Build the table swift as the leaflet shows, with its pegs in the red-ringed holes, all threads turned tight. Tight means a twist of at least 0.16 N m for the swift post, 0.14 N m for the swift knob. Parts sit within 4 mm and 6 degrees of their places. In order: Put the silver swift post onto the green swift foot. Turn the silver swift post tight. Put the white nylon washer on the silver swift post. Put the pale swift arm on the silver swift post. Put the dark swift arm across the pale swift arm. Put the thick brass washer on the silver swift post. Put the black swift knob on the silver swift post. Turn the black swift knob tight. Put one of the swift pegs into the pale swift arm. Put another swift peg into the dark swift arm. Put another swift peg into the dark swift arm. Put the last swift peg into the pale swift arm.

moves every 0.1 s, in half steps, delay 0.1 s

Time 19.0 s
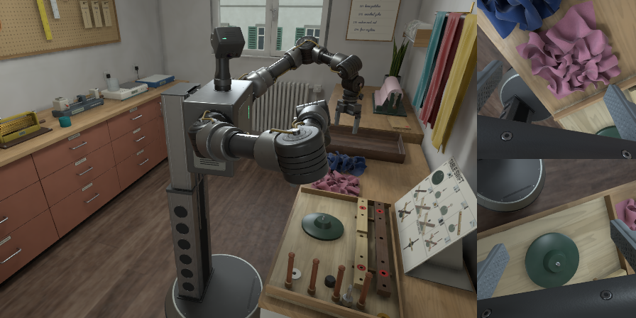C527 R554635484491589545536460584110e534573393 L630635587500600500541500409110e585550627

R488502497471454480500e524408566
R493502490471460482500e516416565
R497500484473464484500e508424563
R497500482475468486500e503430556
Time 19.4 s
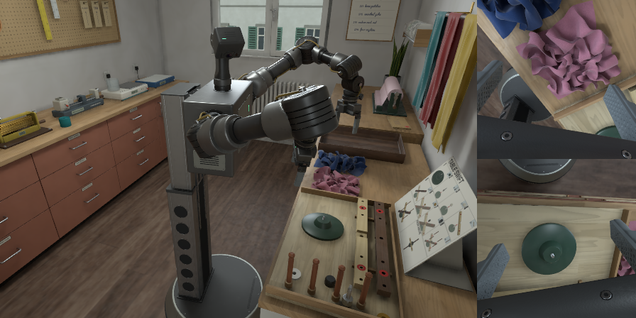C527 R552635483493597524503476597110e539555406 L630635587500600500541500409110e585550627

R497498480477474489500e499438554
R499496480479478491500e497446548
R501496482482482493500e495456542
R501498484484484495500e496466534
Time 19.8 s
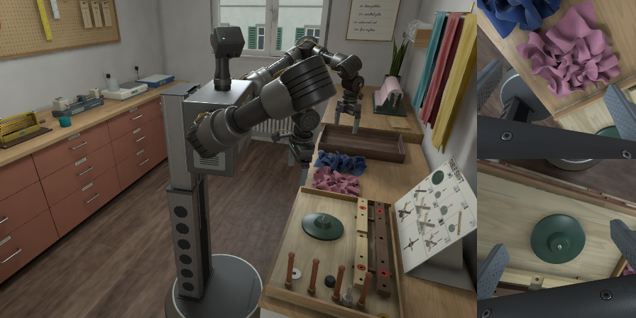C527 R552635479498600508484492598110e539542417 L630634587500600500541500409110e585550627

R501498488488488495500e496476526
R500498492492492498500e497484518
R500498494
hold
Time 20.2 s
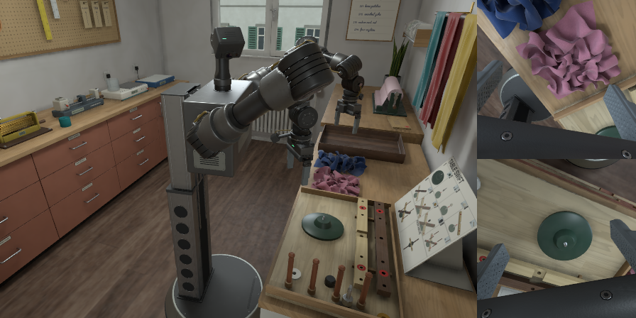C527 R552635477500600500476500597110e538536423 L630635587500600500541500409110e585550627

hold
hold
R505506484500506500500
R512514465500512500460
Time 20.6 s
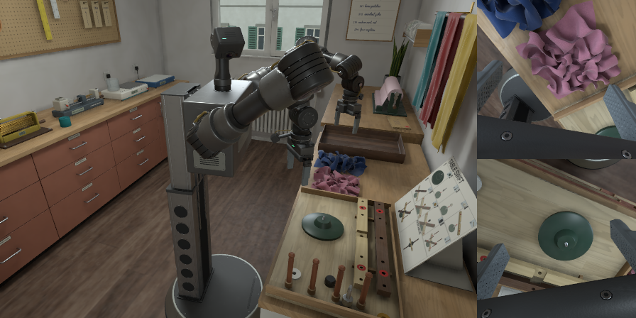C527 R552635477500600500477500597110e538536423 L630634587500600500541500409110e584550627

R524526433500520500460
R532536406500528500460
R539542390500532500460e471548422
R539546384500534500460e466550426
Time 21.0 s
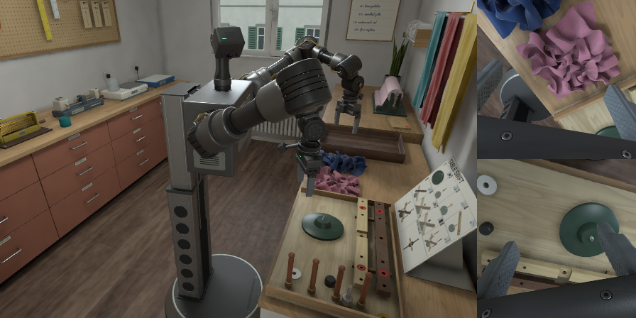C527 R558640462500600500492500600078e536542413 L630635587500600500541500409110e584550627

R541546382498536498460e466552432
R541546382498538498500e466552438
R543546380498538498500e469558442
R543548380500536500500e473566446
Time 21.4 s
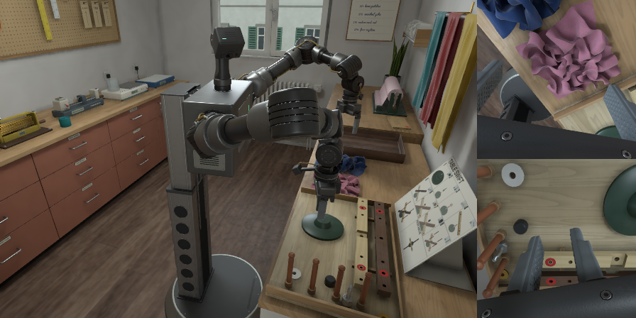C527 R566650439500600500518500598030e529553398 L630634587500600500541500409110e584550627

R541550380500536500500e479564457
R541554384498534500500e486554469
R541560392498532498500e495554478
R538568402498530498500e501564480
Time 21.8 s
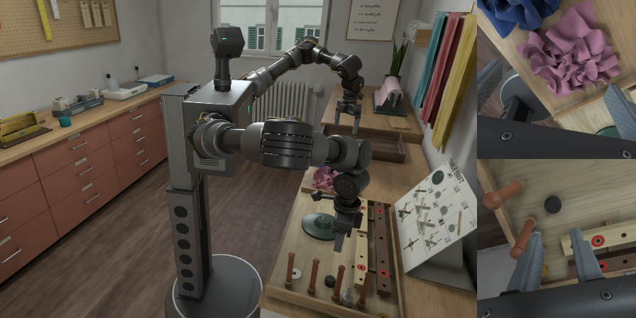C527 R574660415499600501541499591030e525565389 L630634587500600500541500409110e584550627

R529570422498524498500
R516580441498518500500
R509592452500510500500
R509516485504498500500
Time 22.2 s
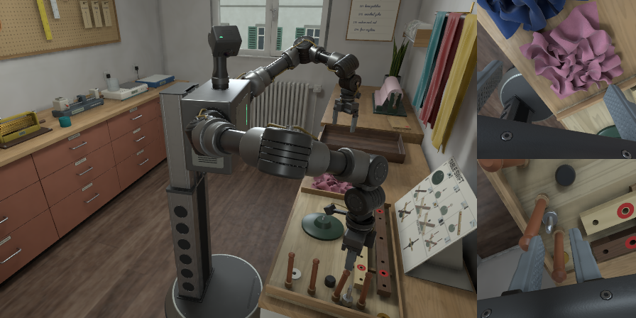C527 R579664405500600498554502584029e526573388 L628634590501600499541499409110e585550627

R509514485504498500500
hold
hold
hold
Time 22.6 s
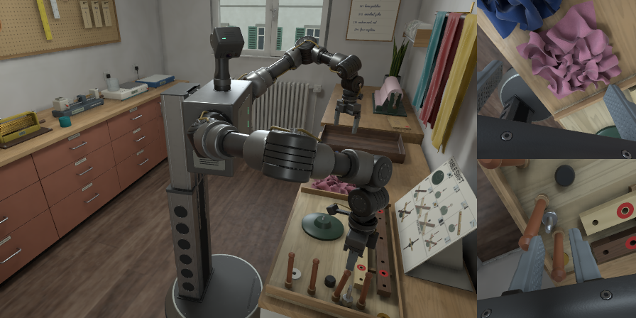C527 R580664405498600500554501584028e527572388 L629634588500600500541500409110e585551627

hold
R503514486
R503512488
R503510490
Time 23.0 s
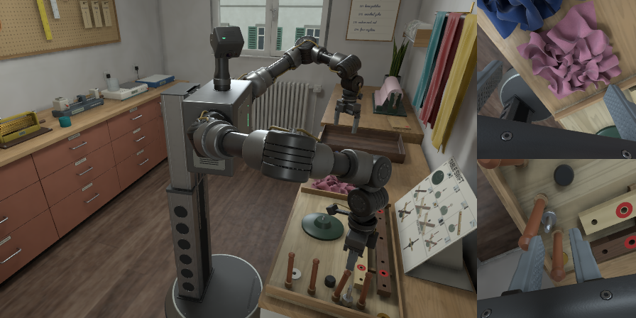C527 R580664405499600500554500584028e526572388 L629634588500600500541500409110e585550627

R502510492
R500508492
R500508494
R502506494
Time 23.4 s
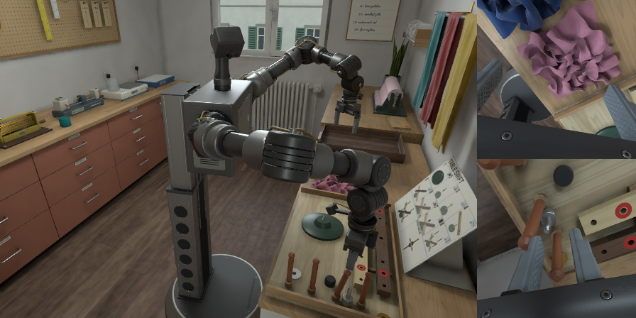C527 R580664405499600500554500584029e526572388 L630635588500600500541500409110e585550627

R502504496
R502504496
R502498496
R502488494500500498500
R503480488
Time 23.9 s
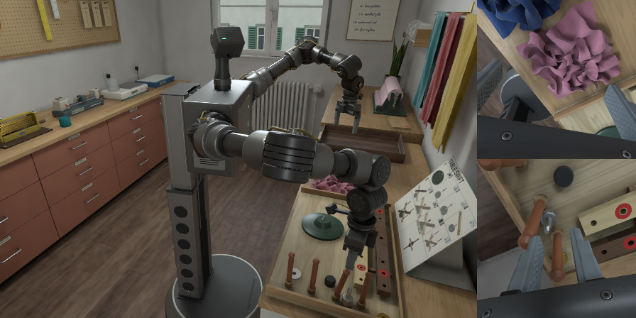C527 R579663405499600500554500584030e526572388 L630634587500600500541500409110e585550627

R503480480500502498500
R505506478
R505544478498504498500 L500500502
R503570484
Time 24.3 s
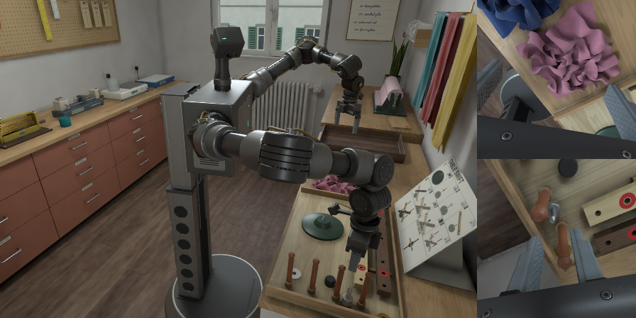C527 R580663401500600500555500584030e524571387 L630634587500600500541500409110e585550627

R503574490
R500558496
R498536498e506528498
R500514500e500520496
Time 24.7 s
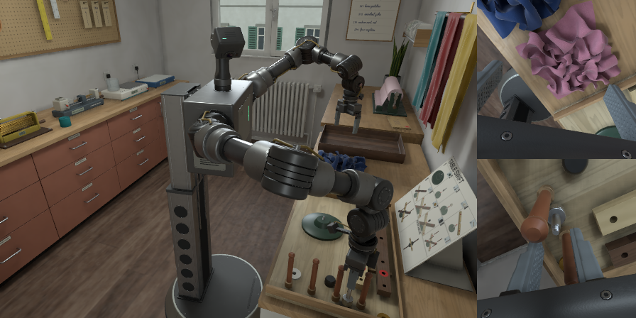C527 R581676399500600500556500583030e526579387 L630634587500600500541500409110e584550627

R498506502
hold
R500500500
hold
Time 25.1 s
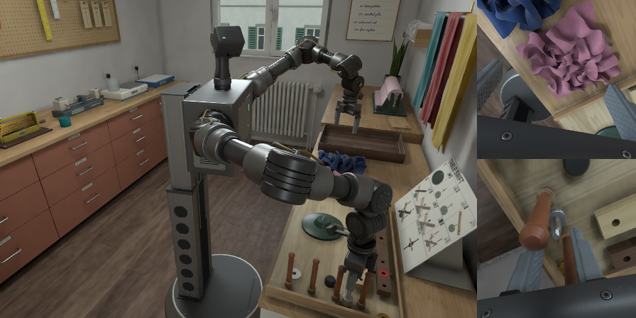C527 R580677399501600500556500583030e526582386 L630634587500600500541500409110e585550627

hold
R500500500
R500508502
R498516502
R498524502500502502500
R498528502
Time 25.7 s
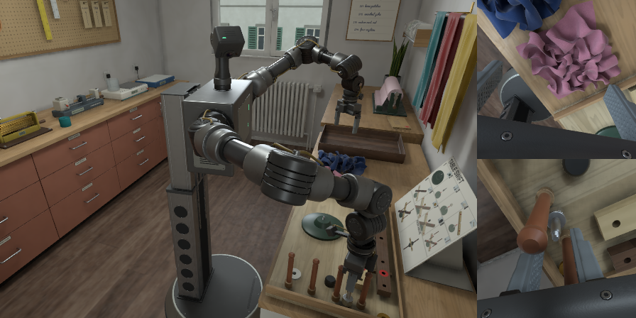C527 R580679399501600500556500583030e527583386 L630634587500600500541500409110e585550627

R498524502
R500514500
R500506500
hold
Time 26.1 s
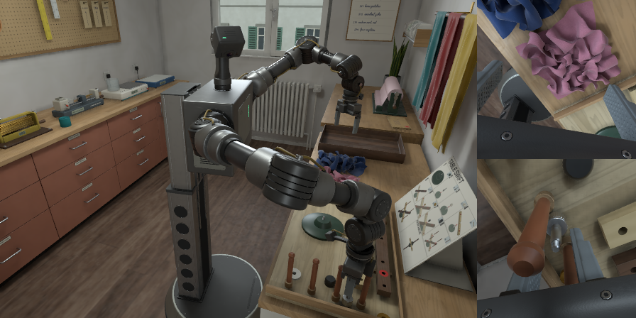C527 R580683399500600500556500583030e528585386 L630634587500600500541500409110e585550627

hold
R500500500502500500470
hold
R500500500500500500500
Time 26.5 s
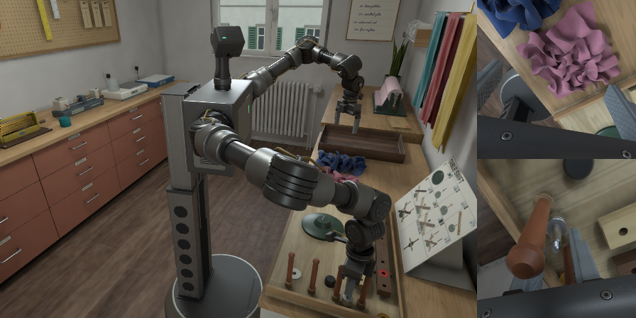C527 R580684399500600500556500583019e528585386 L630634587500600500541500409110e585550627

hold
hold
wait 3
R500486500
R500466502
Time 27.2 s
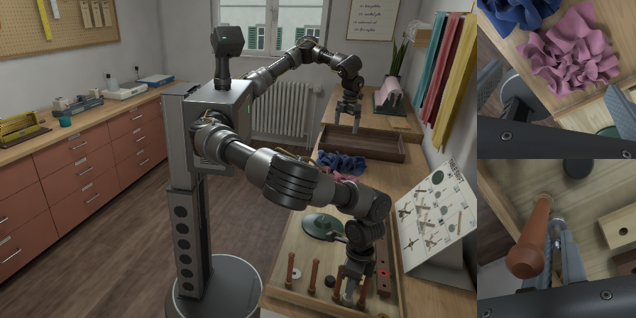C527 R580684399500600500556500583011e528585386 L630634587500600500541500409110e585550627

R500432502500498500500
R498402502500496500500
R500378508500490500500e484430505
R501374518500482500500e489422513
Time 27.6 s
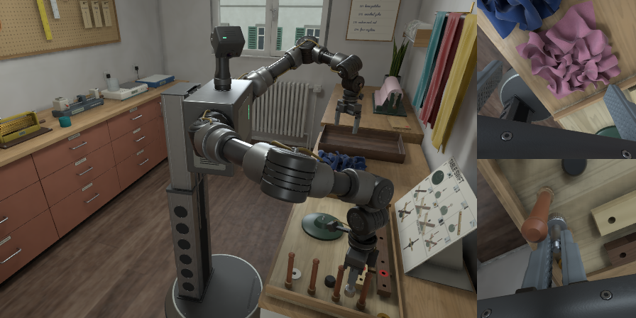C527 R580671400500600500555500583011e525579386 L630634587500600500541500409110e585550627

R504400540500456502500
R506434562500428502500e516438531
R509476585500402502500e530452536
R510502599500386500500e540474536
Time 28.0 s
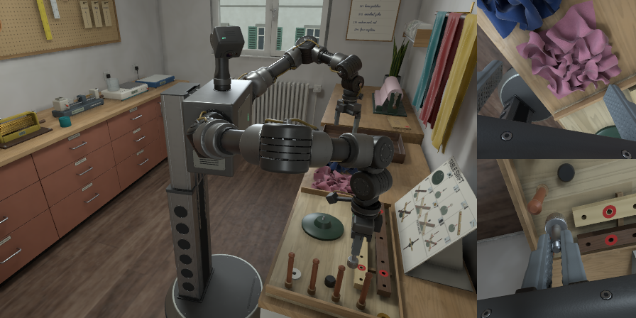C527 R581651407500600500529500596011e525565389 L630634587500600500541500409110e585550627

R508518605500380500500e548494537
R510520607502378500500
R510520607502378500500
R510518607502378500500
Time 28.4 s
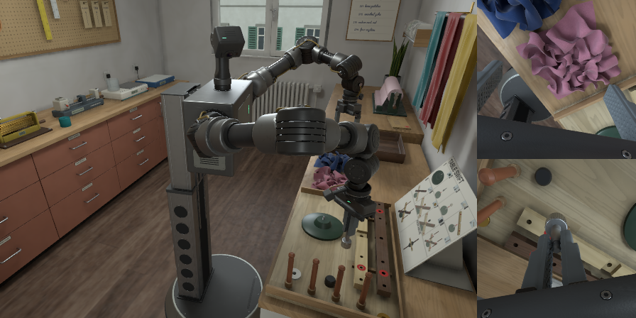C527 R583653428500600500449500586011e534562398 L630634587500600500541500409110e585550627

R510520607500378500500
R510520607500380500500e558490570
R509520609500378500500e557490578
R510518607502378500500e553494579
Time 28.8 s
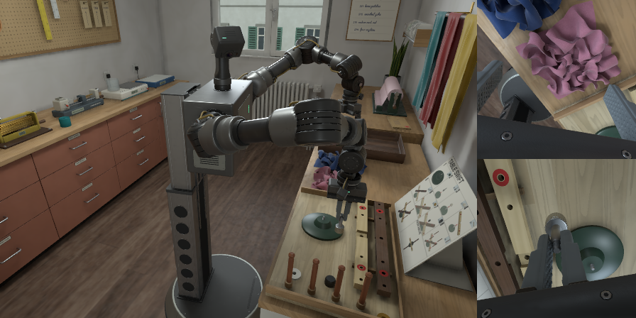C527 R585657449500600500402500518011e546561410 L630634587500600500541500409110e585550627

R510520607502376500500e551498583
R508520603502380500500
R506522593500392500500
R507522577500412500500
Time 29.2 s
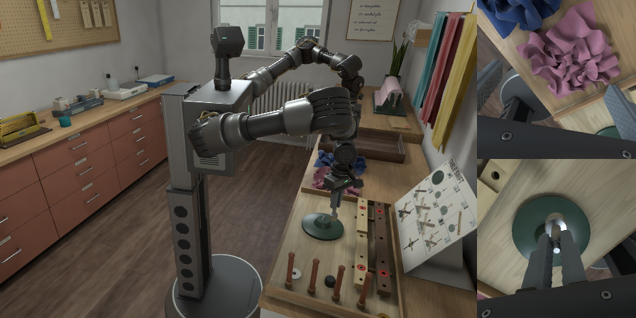C527 R587662471500600500422500437011e557560427 L630634587500600500541500409110e585550627

R505520550500442500500
R500516526500468500500
R500508508
hold
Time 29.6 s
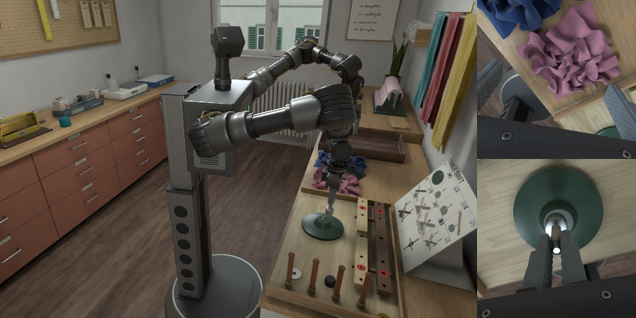C527 R587666482500600499458499409011e562562438 L630635587500600500541500409110e585550627

hold
R500500500
hold
R498502500500498500500
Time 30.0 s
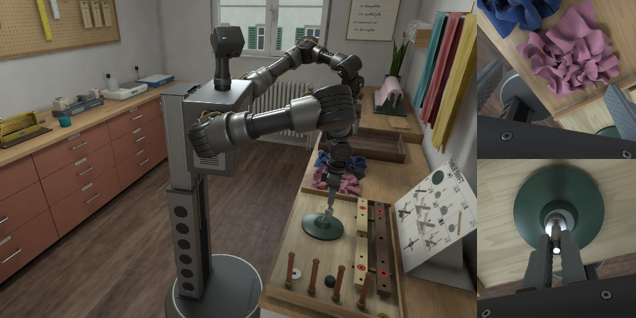C527 R587666482500600500459500409011e562562438 L630634587500600500541500409110e585550627

R492504504502496500500
R484510505500494500500
R480518507500494500500
R482522507500494500500
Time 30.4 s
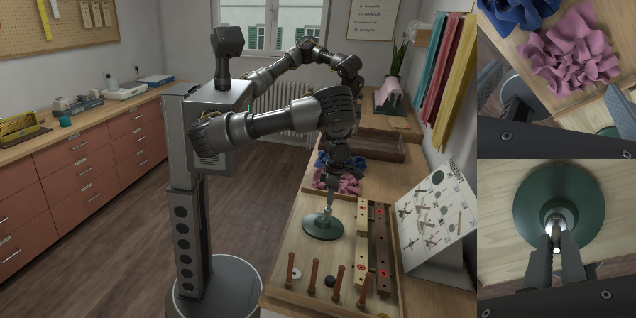C527 R586667483500600500461500408011e562562438 L630634587500600500541500409110e585550627

R490524505
R496522502
R500518500
R500510500500526500500
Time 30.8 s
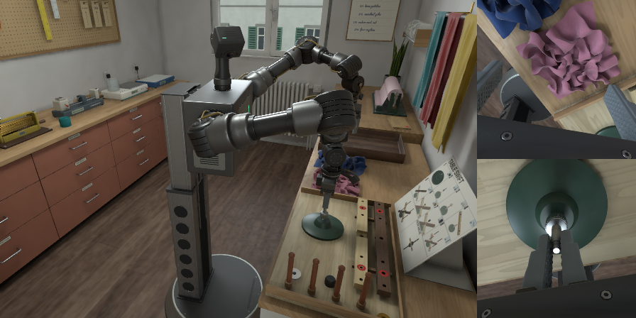C527 R584672484500600500463500407011e564566438 L630634587500600500541500409110e585550627

R500502500500574500500
R500502500500612500500e501514488
R500502500500626500500
R500502500500628500500
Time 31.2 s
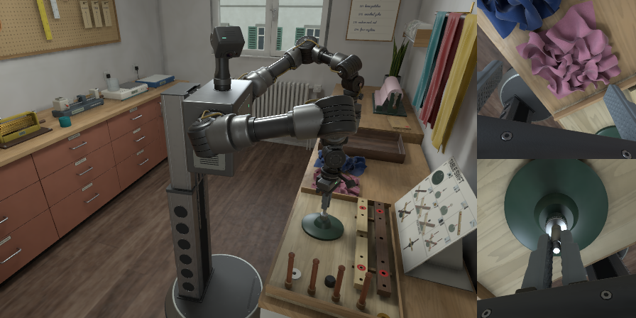C527 R584673484500600500428500431011e564568437 L630634587500600500541500409110e585550627

R500502500500628500500
R500502500500630498500
R500502500500628498500e501520488
R500502500500630500500
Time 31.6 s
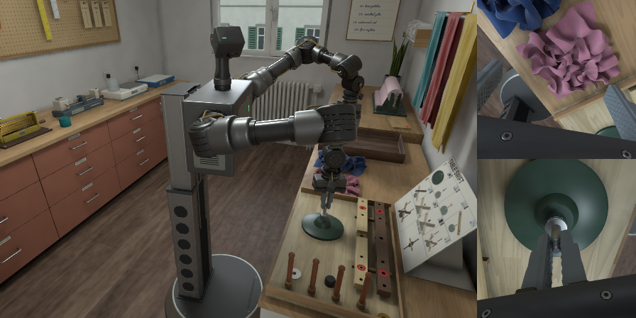C527 R584673484500600500401500513011e564573435 L630634587500600500541500409110e585550627

R500502500502630500500
R500502500502628500500
R500502500500630500500e500516492
R500502500500630500500
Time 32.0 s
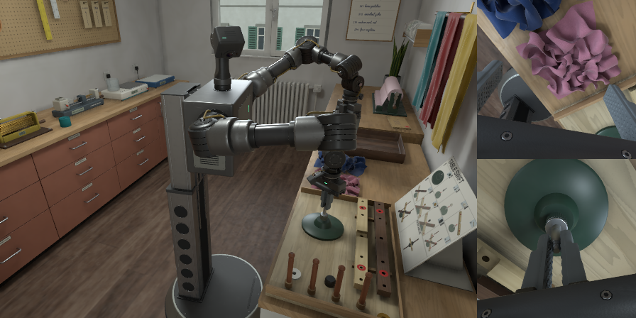C527 R584673484500600500448500585011e564577432 L630634587500600500541500409110e585550627

R500502500500628500500 L500500500
R500502500500630500500e500500500
R500502500500628500500
R500502502500630500500e502504504
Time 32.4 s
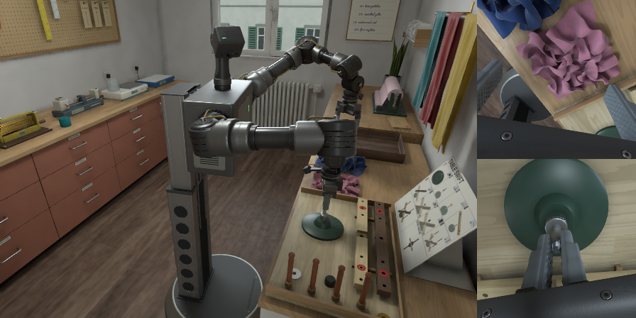C527 R584673484500600500534500594011e564579431 L630634587500600500541500409110e585550627

R500502502500630500500e502500504
R500502502500630500500e502494506
R500502502500628500500
R500502502500628500500e500502498
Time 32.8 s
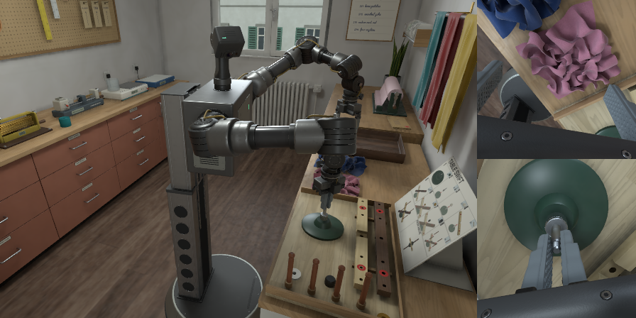C527 R584673484500600500595500532011e565578432 L630634587500600500541500409110e585550627

R500500502502626500500e500496504
R500500502502628500500
R500500502502628500500e500514496
R500500502502628500500e500500502
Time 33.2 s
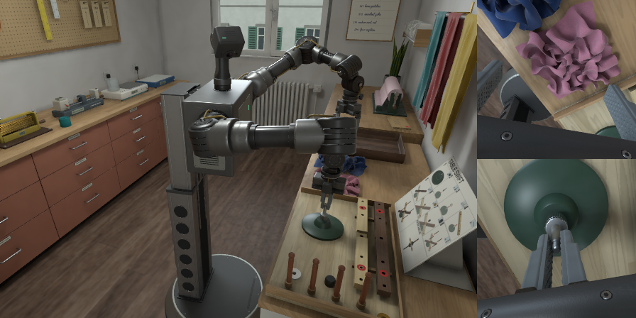C527 R584673484500600500584500446011e565579432 L630634587500600500541500409110e585550627

R500500502500628500500e500492502
R500500500500600500500
R500500500500554500500
hold
